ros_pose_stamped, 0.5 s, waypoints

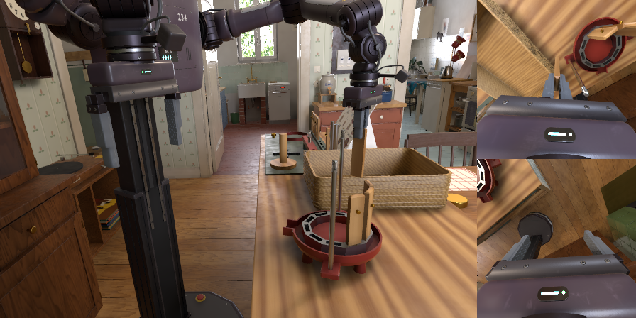R 393 -351 337, 0 0 -100, 0 -100 0, 110. L 593 169 254, -1 -1 -100, -29 -96 1, 9. Base. Camera 744 -627 447, -53 79 -31, 84 54 -6
right_pose: {position: {x: 0.3929, y: -0.3508, z: 0.3368}, orientation: {x: 1.000, y: 0.000, z: -0.001, w: 0.001}}
right_gripper: {position: 0.1100}
left_pose: {position: {x: 0.5929, y: 0.1687, z: 0.2536}, orientation: {x: 0.989, y: -0.144, z: -0.005, w: 0.003}}
left_gripper: {position: 0.0088}
base: {forward: 0.0000, left: 0.0000, turn_left: 0.000}

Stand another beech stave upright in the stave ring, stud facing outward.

right_pose: {position: {x: 0.3923, y: -0.3518, z: 0.3366}, orientation: {x: 1.000, y: 0.000, z: -0.001, w: 0.001}}
left_pose: {position: {x: 0.6187, y: 0.0668, z: 0.2098}, orientation: {x: 0.978, y: -0.210, z: 0.000, w: -0.002}}
left_gripper: {position: 0.0000}
base: {forward: -0.0001, left: -0.0001, turn_left: 0.000}
